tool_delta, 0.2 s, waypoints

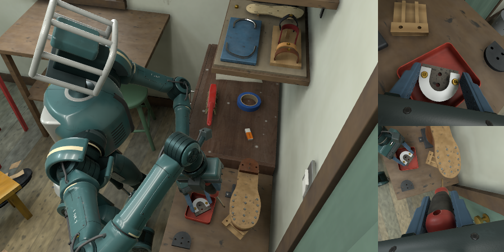R 57 762 452, 34 93 12, 93 -31 -20, 32. L 48 1151 600, 34 70 -62, -87 -1 -49, 65. Base. Camera 1186, 0 76 65, 100 0 0

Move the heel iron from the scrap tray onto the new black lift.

R500500499500500500468 L503500497500500500490
